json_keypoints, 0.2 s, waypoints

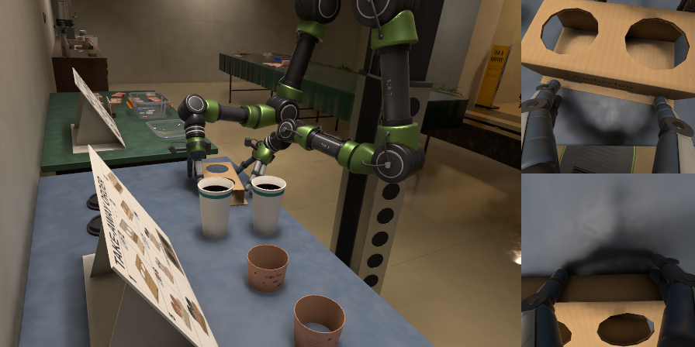R 501 -19 21, -1 0 -100, 12 -99 0, 119, tips 0 -69 146, 12 68 146, -12 68 147. L 353 -3 24, 60 17 -78, 18 -98 -8, 126, tips 0 76 145, 12 -74 147, -12 -74 147. Base. Camera 556 1060 520, -22 -89 -39, -97 21 6
{"right": {"points": [502.3, -18.3, 140.9, 492.9, 50.6, 20.9, 509.6, -87.7, 20.9], "thumb": [0.0, -68.5, 145.8], "index": [11.5, 67.5, 146.5], "middle": [-11.5, 68.3, 146.5]}, "left": {"points": [281.1, -23.9, 117.7, 365.9, -74.8, 17.9, 340.1, 68.5, 29.9], "thumb": [0.0, 75.8, 145.2], "index": [11.5, -74.1, 146.8], "middle": [-11.5, -74.0, 146.5]}, "base": [0.0, 0.0, 0.000]}

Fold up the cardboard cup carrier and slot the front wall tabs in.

{"right": {"points": [498.8, -19.2, 138.7, 490.4, 49.9, 18.7, 504.8, -88.5, 18.6], "index": [11.5, 67.3, 146.2], "middle": [-11.5, 68.1, 146.7]}, "left": {"points": [286.7, -26.1, 114.8, 373.3, -73.0, 14.6, 343.0, 69.2, 28.3], "thumb": [0.0, 72.0, 146.9], "index": [11.5, -74.0, 146.5], "middle": [-11.5, -73.7, 146.3]}, "base": [0.1, -0.1, 0.000]}
